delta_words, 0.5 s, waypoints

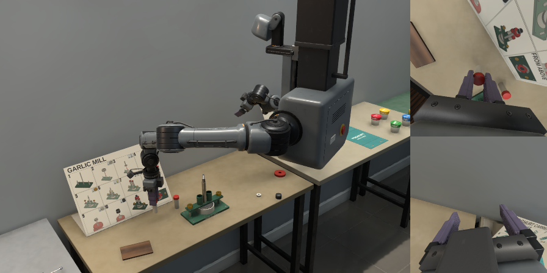R 159 779 1989, -34 58 74, 52 -54 66, 94. L -258 997 1483, -1 100 0, 20 0 98, 25. Base. Camera 1919, -2 43 90, 100 4 0

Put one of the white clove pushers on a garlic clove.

R right 0 L right 129 up 58 away 24 ccw 31 close 25 B500500500
